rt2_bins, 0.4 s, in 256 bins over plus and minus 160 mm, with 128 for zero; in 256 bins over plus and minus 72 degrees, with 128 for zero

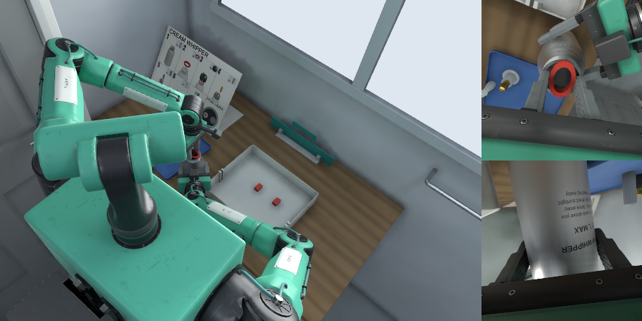R 502 290 107, 69 66 -31, -69 72 0, 79. L 498 287 198, 0 0 -100, -100 -8 0, 33. Base. Camera -99 -277 1270, 51 31 -80, 60 -79 7

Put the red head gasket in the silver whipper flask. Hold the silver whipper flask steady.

0 128 128 128 128 128 128 95 128 128 128 129 128 128 86 128 128 128
